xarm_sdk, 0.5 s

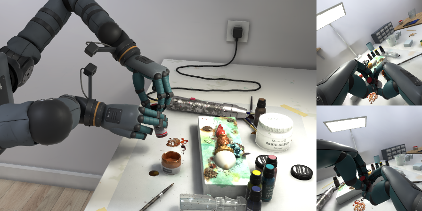R 470 125 88, 69 55 -47, 72 -60 35, 20, tips 16 25 125, 22 60 125, 7 61 125, -10 43 56, -22 41 51. L 460 136 119, 25 -21 -95, -90 32 -31, 14, tips 16 -30 124, 24 -61 125, 6 -57 125, -10 -43 56, -22 -42 51. Camera 620 -709 548, -16 88 -44, 98 19 1
right.set_servo_cartesian([470.1, 124.9, 88.0, 143.0, -54.1, 81.4])
right.set_gripper_position(177)
right.move_thumb(16.4, 25.4, 124.7)
right.move_index(22.5, 59.5, 125.4)
right.move_middle(7.1, 61.3, 125.4)
right.move_ring(-10.1, 43.0, 55.8)
right.move_little(-21.7, 41.4, 51.2)
left.set_servo_cartesian([460.3, 135.5, 119.2, -162.1, -6.6, -111.5])
left.set_gripper_position(122)
left.move_thumb(16.2, -30.0, 124.3)
left.move_index(23.8, -60.6, 125.4)
left.move_middle(6.3, -57.0, 124.6)
left.move_ring(-10.1, -43.1, 56.1)
left.move_little(-21.9, -42.0, 50.8)

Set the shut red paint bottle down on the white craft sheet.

right.set_servo_cartesian([470.7, 124.7, 88.6, 142.9, -54.1, 81.4])
right.set_gripper_position(48)
right.move_thumb(19.0, 61.1, 111.3)
right.move_index(20.3, 42.7, 118.5)
right.move_middle(5.4, 43.7, 116.9)
right.move_ring(-10.2, 43.3, 55.5)
right.move_little(-21.1, 40.9, 51.6)
left.set_servo_cartesian([461.8, 135.3, 119.9, -160.9, 2.9, -138.4])
left.set_gripper_position(4)
left.move_thumb(15.2, -47.4, 119.3)
left.move_index(22.0, -50.0, 121.8)
left.move_middle(5.5, -49.7, 121.3)
left.move_ring(-10.4, -42.6, 56.1)
left.move_little(-21.4, -41.6, 51.0)
